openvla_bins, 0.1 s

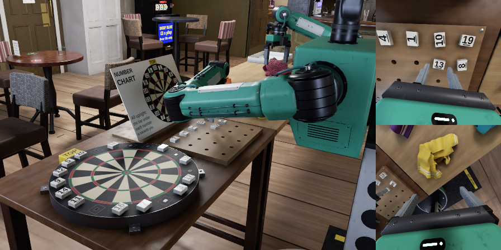R 410 -297 1577, -2 93 36, 86 -17 48, 110. L 117 -30 1446, -2 93 37, 63 -27 72, 46. Base. Camera 545, 2 -93 -37

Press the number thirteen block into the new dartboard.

128 128 128 128 128 128 255 128 135 130 128 128 128 107 128 128 128
